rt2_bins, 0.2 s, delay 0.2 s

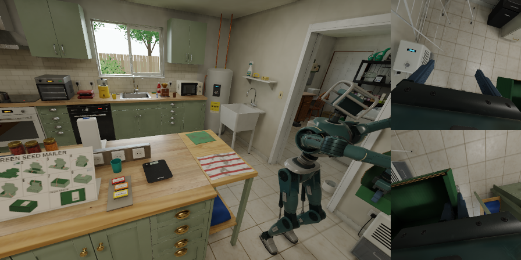R 421 -175 170, -1 -1 -100, 2 -100 1, 9. L 471 252 263, 50 0 -87, 1 -100 1, 98. Base. Camera 626 -1277 770, -83 36 -42, 37 93 6

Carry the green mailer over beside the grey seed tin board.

0 128 128 128 128 128 128 255 128 128 128 128 128 128 29 131 128 126
